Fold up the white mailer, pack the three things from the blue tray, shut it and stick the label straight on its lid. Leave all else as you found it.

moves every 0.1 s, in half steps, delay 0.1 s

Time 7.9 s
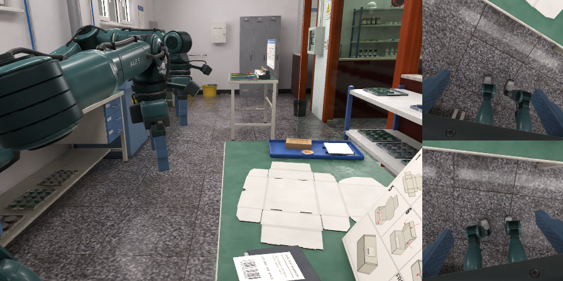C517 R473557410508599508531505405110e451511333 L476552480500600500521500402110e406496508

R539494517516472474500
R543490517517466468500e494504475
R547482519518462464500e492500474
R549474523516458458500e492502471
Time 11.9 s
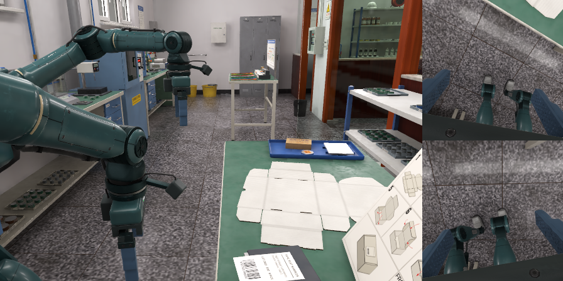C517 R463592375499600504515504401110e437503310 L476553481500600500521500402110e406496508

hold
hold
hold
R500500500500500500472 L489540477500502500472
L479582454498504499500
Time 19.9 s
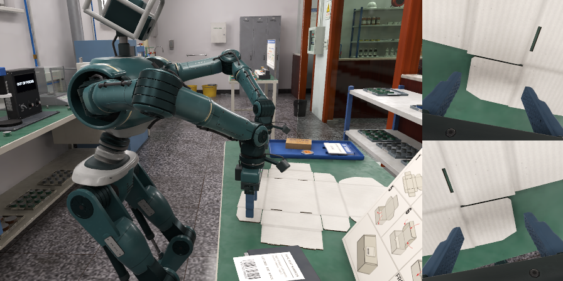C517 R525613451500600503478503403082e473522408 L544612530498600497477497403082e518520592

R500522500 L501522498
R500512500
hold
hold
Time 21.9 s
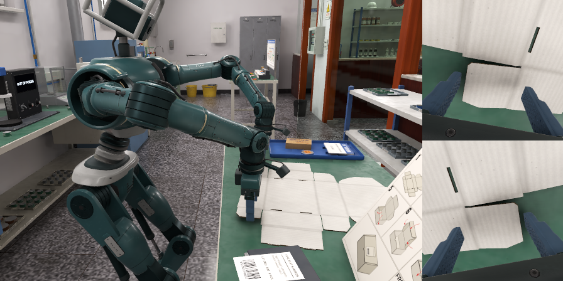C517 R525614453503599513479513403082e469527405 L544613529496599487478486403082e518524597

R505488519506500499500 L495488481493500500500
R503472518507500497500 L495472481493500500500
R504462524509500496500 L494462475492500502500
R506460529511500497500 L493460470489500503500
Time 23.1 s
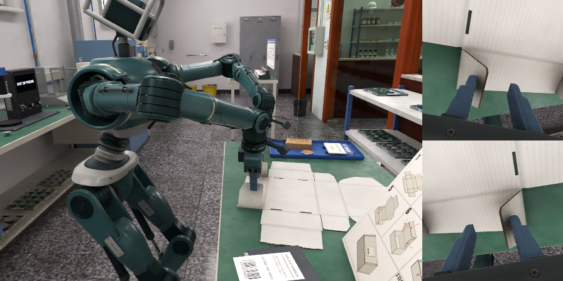C517 R530602472506596528479528406042e474524409 L539601509493596473478472407038e519521591

R505540522522500495500 L495540478478500505500
R503544514519500495500 L498544487482500503500
R502542508 L498542492489500503500
R501536503 L499536494
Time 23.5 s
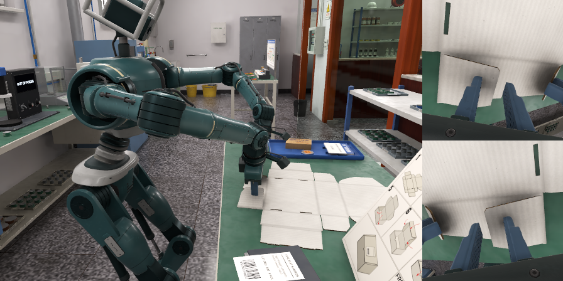C517 R531611477509591541480542411030e474533408 L538611505490591459479458412030e519532592

R500520500 L501522498
R499504497 L501502503501500498500
R497476486489500503500e500500500 L503478514511500497500e500466496
R492450474478500505500e501450503 L507452528522500495500e502468497
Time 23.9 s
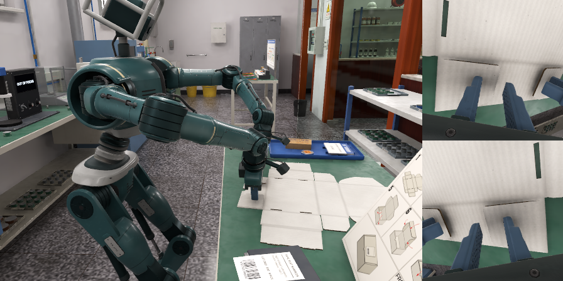C517 R531613477509591540480541411030e474534409 L538612505490591460479459411030e519534592

R490446466474500505500e506432509 L508446533526500492500e497438489
R493464463472500507500e505446510 L508466540528500493500
R492484460471500508500e507466511 L510480537530500493500
R491494461470500507500 L507496537529500494500
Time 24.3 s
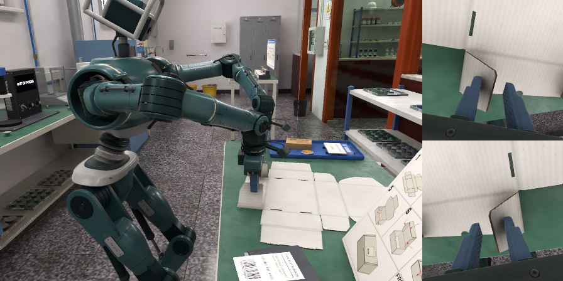C517 R529604469505598521479522405030e474524409 L540603513495598479478478405030e519522590

R491502464470500507500 L509504539530500493500
R493508465472500507500 L509508536528500493500
R498506477483500504500 L506504520517500496500
R498502492
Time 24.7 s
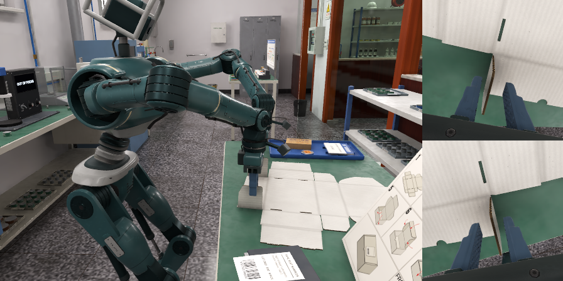C517 R528604462500600501478501402030e477520413 L542604520499600499477498403030e518517585

hold
hold
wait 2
L498502499
hold
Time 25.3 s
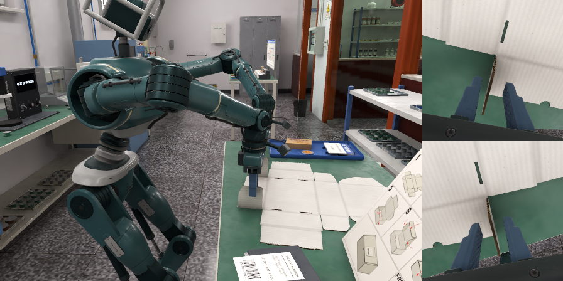C517 R527604461500600500478500402030e477520413 L542603520499600500477499403030e519517584

hold
hold
R500500500500500500470 L500500500502500501470
hold
hold
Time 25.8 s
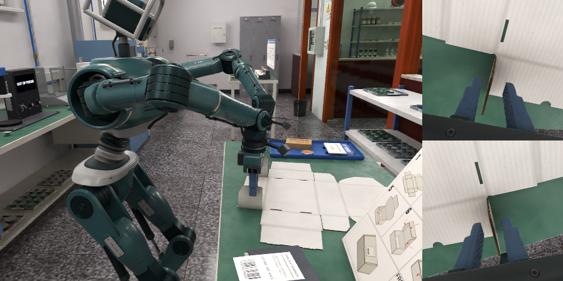C517 R528604461500600500478500402021e477520413 L542604520499600500477500403026e519517584

hold
hold
hold
R493502500 L491500504
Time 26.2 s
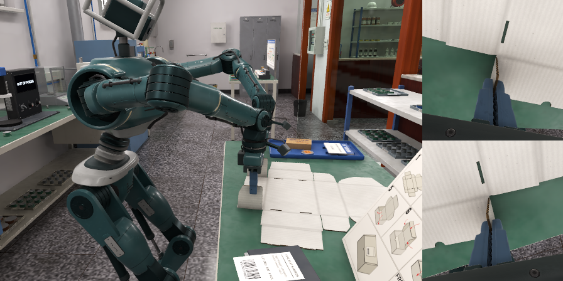C517 R528604462500600500478500402002e477520413 L542604520499600500477500403002e519517584

R482502503497498501500 L477500507501498498500
R464502506497496501500 L456500510501496498500
R446502507499494502500 L438500513500494500500e493478515
R435502510499494502500 L427500516500494500500e492474514
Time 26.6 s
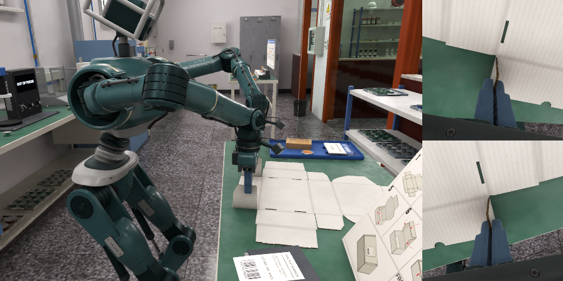C517 R522604463501600500480500402002e476519412 L535604521500600499480499402002e518515586

R434502511499494502500 L424500517502494501500e493476512
R443504509499494502500 L431502516503496499500
R456502506499496502500 L448502512503496499500
R473502502 L469502509
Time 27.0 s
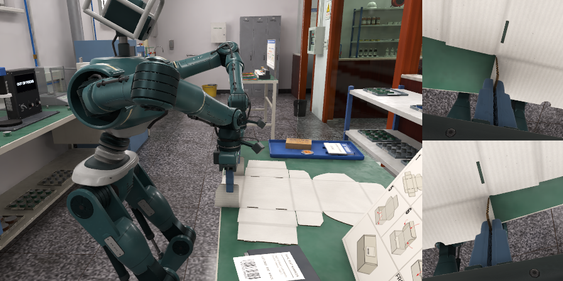C517 R510604465501600500485501401002e472518408 L520604524500600499484499401002e516510589

R488502500
hold
L501500503
hold
L500500500500500500500
hold
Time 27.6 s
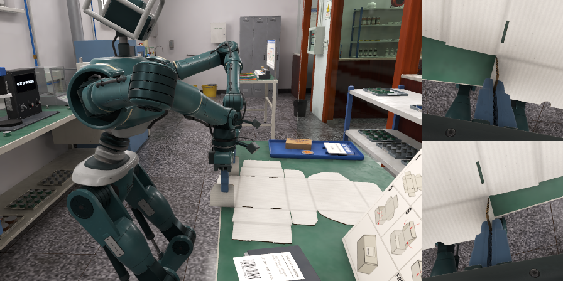C517 R507604466501600501485501401002e470518407 L517604525499600499485499401002e516509589

hold
R501502498499500502500
R501502498499500502534 L503500499500500500534
hold
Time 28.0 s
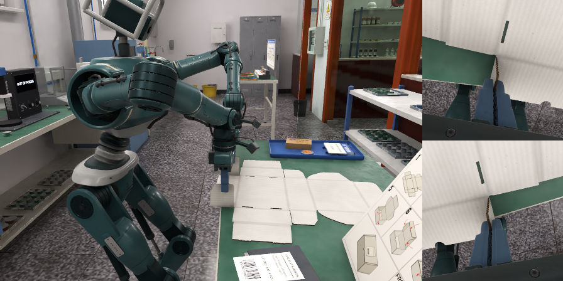C517 R507604466500600501485501401002e470518407 L517604525499600499485499401002e516510590

R501502498
hold
hold
hold
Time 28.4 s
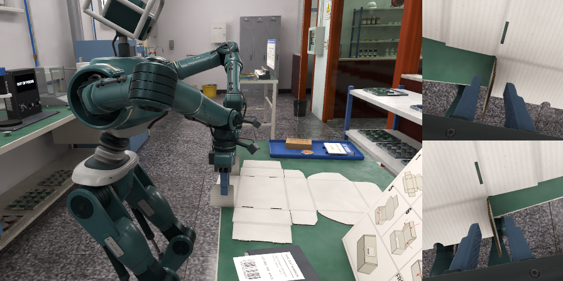C517 R507604465500600500485500401036e471518407 L517604525499600499485498401036e516510590

R515496495500500500540 L515498502503500499540
R551490482500500500540 L552490504503500499540
R582484473501500498540 L585484503500500500540
R593482470503500499535 L598484504497500501536e503514507
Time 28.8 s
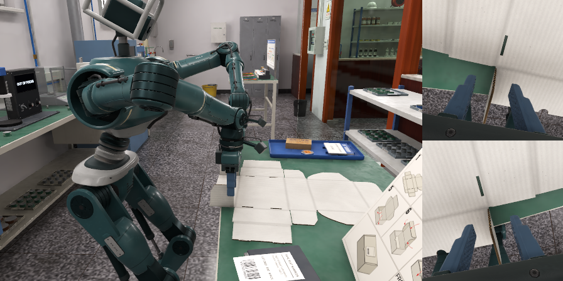C517 R514603463500600500485500401052e471518408 L524602525500600500485500401050e516510590

R594480469 L598482504e504512498
R595482467501498498500 L597482503e505514491
R594482469 L598482501498500499500e507518485
R594482469501500498500 L599482502e506518478
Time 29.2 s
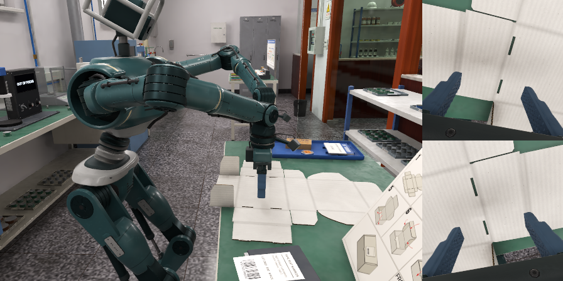C517 R535599456500600502486501401082e476519412 L546598526499600499485499401082e517513590

R594482469503500499500 L598482504498500499500
R593482468 L597482503498500499500
R580484474501500498500 L583486502
R544492485 L546492502498500499500
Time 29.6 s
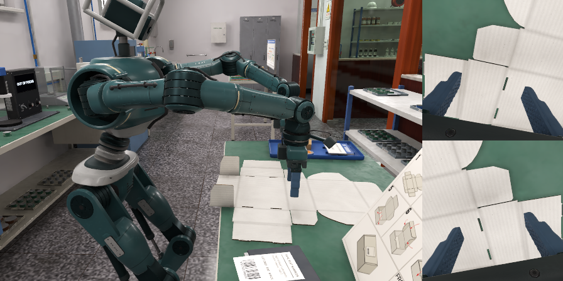C517 R555595449499600503486503401082e485523421 L567594527499600498485497401082e519519584

hold
hold
hold
hold
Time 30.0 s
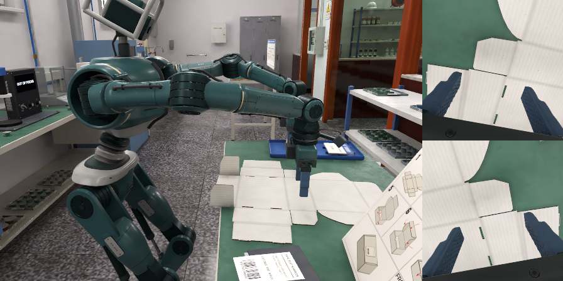C517 R558595448500600503486503401082e487524425 L570594527499600497485497401082e519521581

hold
L503500499
hold
hold
hold
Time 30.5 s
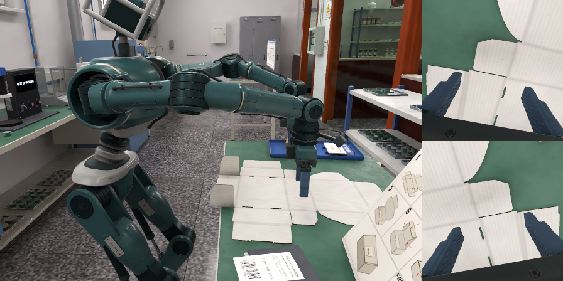C517 R558595448500600503486503401082e487524425 L571594527499600497485497401082e519521581

R499538497 L499540502
R500578496501500498500 L501580503500498500500e504536490
R500594496 L501594503
R500582496e508536510 L500582500
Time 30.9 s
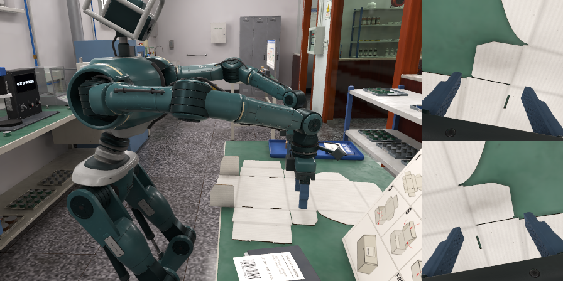C517 R558606447500600503486503401082e488528425 L571605528499600497486497401082e520525580

R499562497 L499564502
R499544497 L500544500
R498522499 L501522498
R500508500
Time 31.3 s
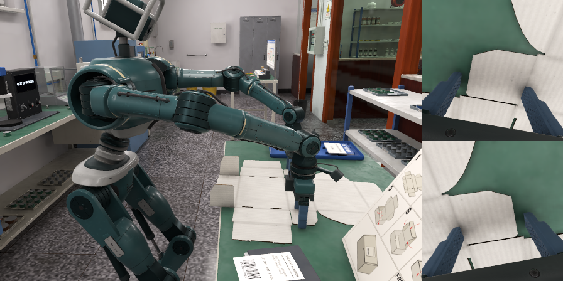C517 R558618447501600503486503401082e489535427 L571616528499600497486497401082e520534578

hold
hold
R502504513 L497504486
R502504523 L496504476
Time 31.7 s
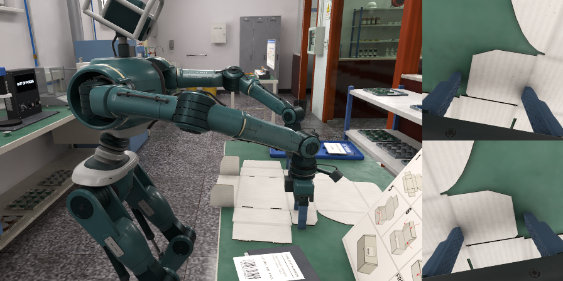C517 R557618447501600503486503401082e489536427 L571616528500600498486498401082e520534577

R502504523 L496504479
R502502513500500500500 L496502491502500501500
R500496507487500502500 L497496493513500498500
R502486508476500504500 L497486493524502496500
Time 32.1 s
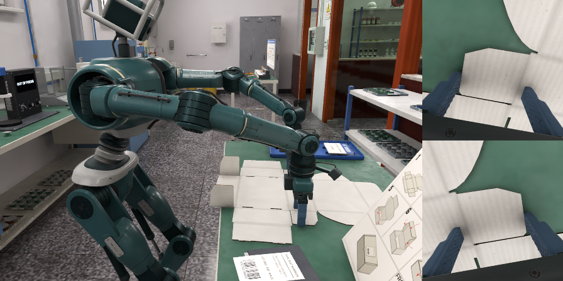C517 R558618449501600500486501401083e490535429 L570616525500600499486499401082e520534575

R502472513487500502500 L496474488
R503460518506500499500 L496460483497500501500
R502454523518498497500 L496454476482500503500e502474520
R502458523524498496500 L496458479476500504500e501472529
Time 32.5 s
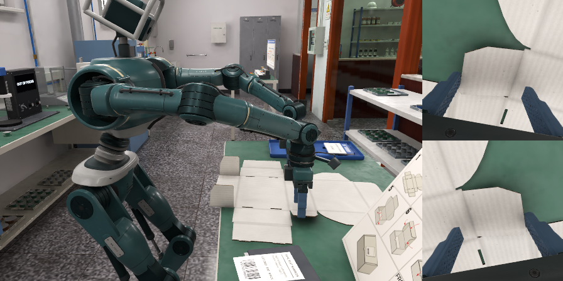C517 R558611451500600494486494401083e491531431 L570610524501600506486506401083e520531571

R500482500524500496500 L499482502476500504500e503490544
R495510474523500498500 L503508525479500504500
R497532470517500499500 L504532531483500504500
R501540484511500497500 L502540515487500502500
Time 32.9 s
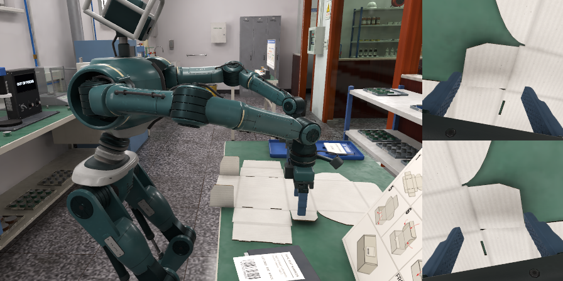C517 R558611448502599511486512402082e487533424 L570609526498599489486489402082e520530582

R502532508508500498500 L500532493490500501500
R502512520507500500500 L498510480493500500500
R502488520507500500500 L498488480494500501500
R502472515506500499500 L498470485493500500500
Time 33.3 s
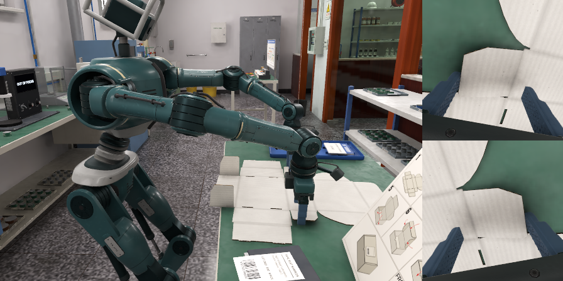C517 R558614450503599516486516402083e487536424 L570613525498599484486484402083e520534582

R502462523508498498500 L495462478492500502500
R504460528510498499500 L493460472492500502500
R502462534510500499500 L495464466490502501500e499480494
R503464537510500499460e504480505 L496464465490500501460
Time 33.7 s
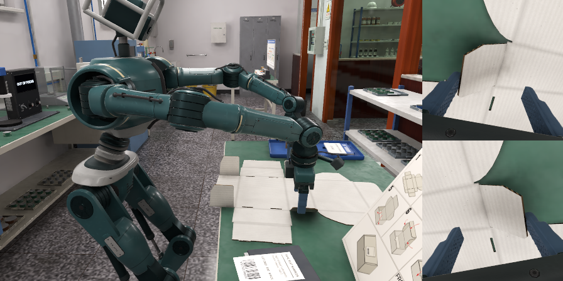C517 R559607453503598521486521403083e487533423 L569605521497598479486479403082e520531583

R505470541507500500460e507482511 L493468458493500500460
R507478546506500499460 L493476454494500501460
R506492548504500500462 L492492453496500502500
R507502546506500499500 L493504454494500501500
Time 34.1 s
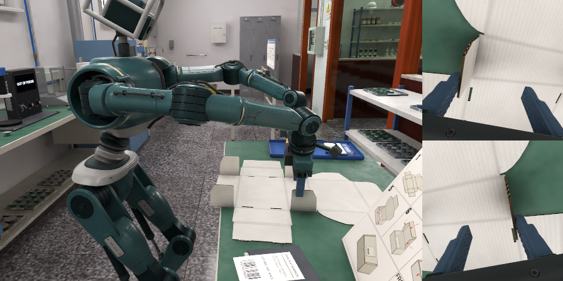C517 R560601464504596526486526405049e488531426 L568600510496597474486474404082e520528577

R507518542513500498500 L495520459487500502500
R504530535518500497500 L495532466480500502460
R504540524521500496500 L496540476479500504461
R503544514518500497500 L498544485482500503500
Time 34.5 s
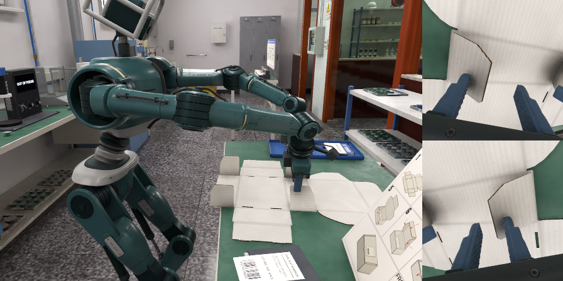C517 R561606471505593535487536408029e489534427 L567604503495594465486465407056e520532575

R503542507511500497500 L500542493487500502500
R501536506 L500536496
R499520502 L499520497
R498502496499500502500 L499502502503500499500
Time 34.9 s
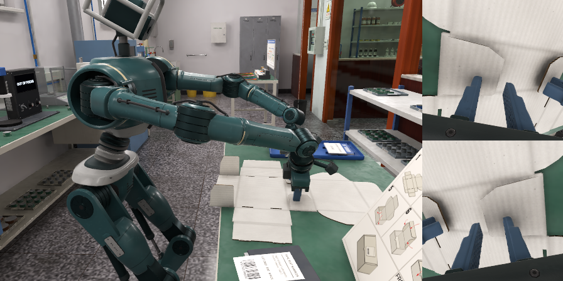C517 R561614473507591542487542410029e489542428 L567612502494591458487458410030e520540576

R498474485489500503500 L502474513511500497500
R498448473479500504500 L505448526521500496500
R495446466473500502500 L506448536528500496500
R493466463472500504500 L505466538530500497500
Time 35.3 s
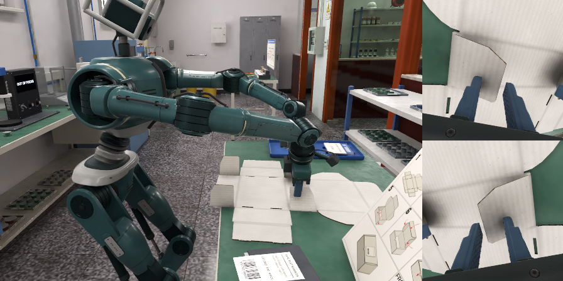C517 R561606469505594532487533406029e489537427 L567605506495595468486467406030e520535576

R494484461471500506500 L506484539531500496500e497462482
R495496462469500504500 L506494539529500494500
R495504462469500504500 L505502538529500494500
R496508465472500504500e511480521 L507508535528500496500
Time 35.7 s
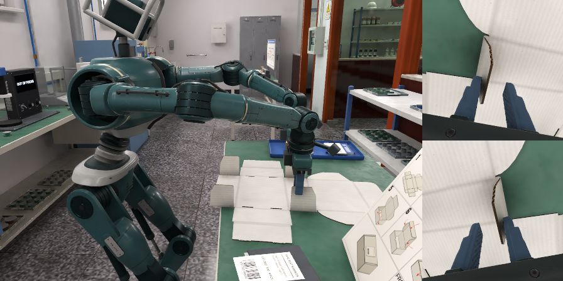C517 R559603461502599511486511402029e490530428 L568602514499599489486489402030e520527573

R496506479482500503500e506488513 L504506521518500497500
Re502498504
hold
L500502500
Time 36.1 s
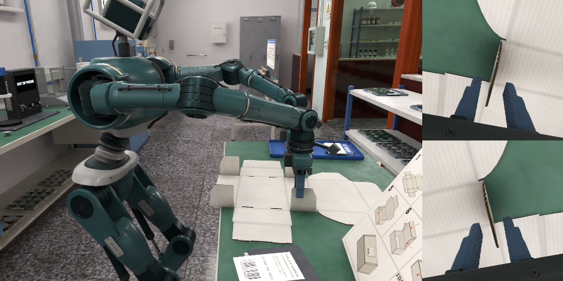C517 R559604457501600500486500401029e491527431 L569603518501600500486500401030e520526570

hold
R500500500
R490504501500500500540 L486500503500500496500
R470512503500500500540 L461502506498500487500
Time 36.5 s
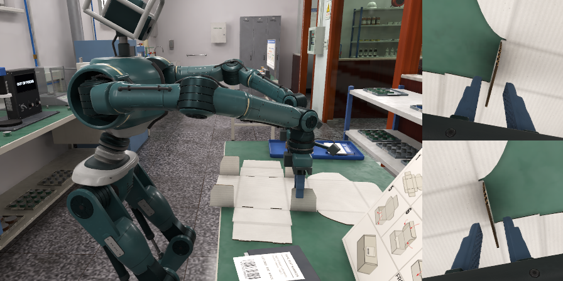C517 R559604457501600500486500401029e491528431 L569603518501600500486500401030e520526570

R455518505502500501540 L438500509496500479500
R446520507502500501540 L424500512496500476500
R442522507500500500540 L416502514497500475500e489454552
R445524506 L411502515495500474500e488462542
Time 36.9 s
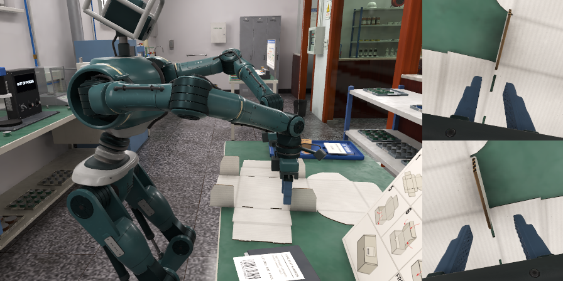C517 R549608458500600500486500401061e488527425 L555603520517599498486500401030e519517581

R452524506501500503500 L411500515495500474500e491482537
R467526503 L413498515497500475500e495494523
R482526503 L414496513497500475500e498492508
R490526501500500500500 L414496513496500476500e498490492
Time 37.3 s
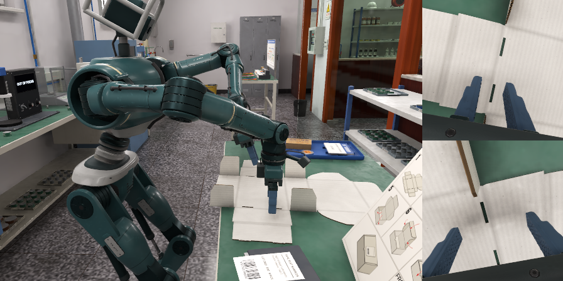C517 R540614459500600500486500401087e484527420 L536603523536593495485500401030e517512589

R493528500 L412496514496498476500
R496528500 L414496513496498476500
R497526501 L420494512498500477500
R497528501 L448498508499500486500
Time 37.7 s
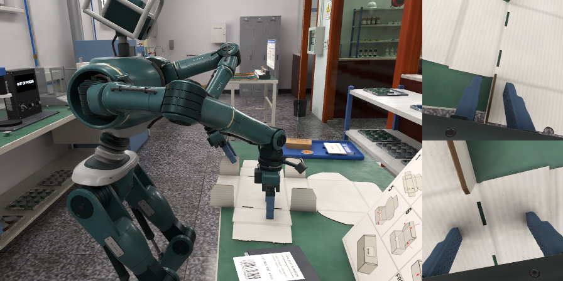C517 R539617459500600499486500401087e484529420 L517602526553585492485499401030e517511585

L483500501499500494500
hold
L503502499502500501470
R497528501
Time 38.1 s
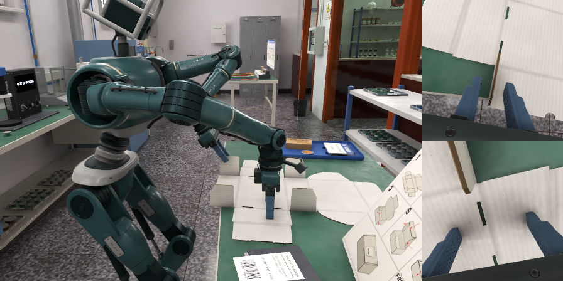C517 R539617459500600499486499401087e484529420 L512601526557582491485499401030e518514581

hold
hold
hold
hold
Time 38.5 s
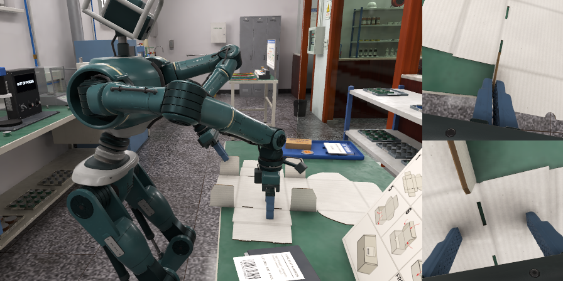C517 R539617459500600499486499401087e484529420 L512601526557582491485499401003e518514580

hold
hold
L514496504505498510500e495480516
L525490501507498523506e490468536
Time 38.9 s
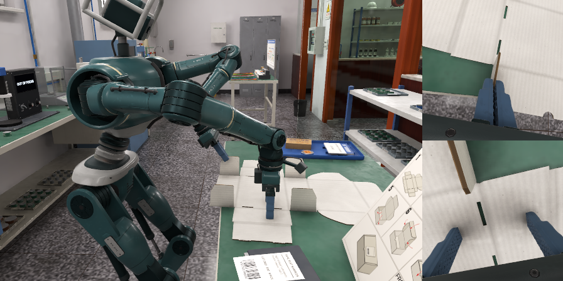C517 R539617459500600499486499401087e484529420 L512601525556582490485499401002e518514581

L535486500507498530500e486468545
L544486497508500533500
Re502506504 L548488494507500535500e492488521
L552492492506500536500e496500521
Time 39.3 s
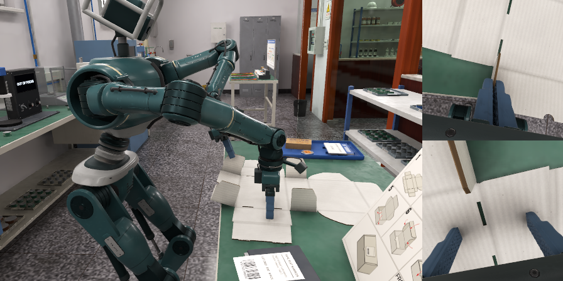C517 R539617460501600500485500401087e484529420 L518598525534594495485500401003e516508589

L555500491506500536500
L555506491506498536500
L552516492506498536500
L549524493506500536500
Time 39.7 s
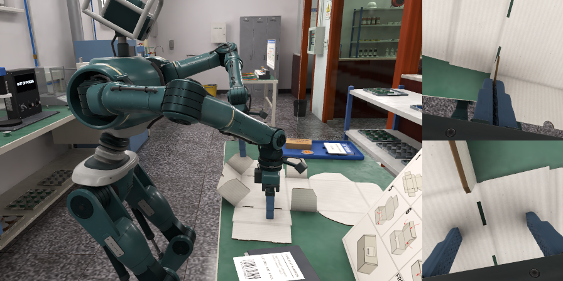C517 R539617460501600499485499401087e485528420 L528598524507600499485500401003e516511592

L547532492507500537500
L545538492507500537500
L539544494506500536500
R496528500501496498500 L531544496505500534500
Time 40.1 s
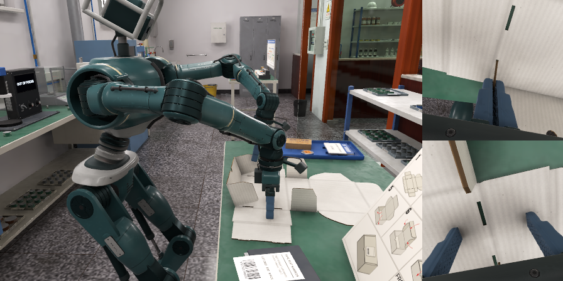C517 R539617460501600499485499401087e485528420 L537602522478598503485500401003e519522586

R497530498499496486500 L518532497504500521500
R495530497496498472500
R495530497496498465500 L500512500500500500500
R495530497496496465500e477516472 L500512500
